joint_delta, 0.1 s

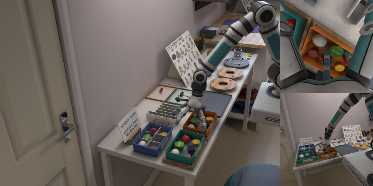R joints -31 18 124 19 30 130, 441 276 55, 6 22 -97, -42 -88 -23, 125, tips 0 -119 127, 112 -36 129, 39 55 147, -13 22 156, -112 -36 129. Torso joints 584. Base. Camera -2 1631 988, 43 -77 -47, -89 -46 -6

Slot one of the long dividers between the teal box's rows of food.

R499496499497504503499t500500500i500500500m500499501r500500500l500500500
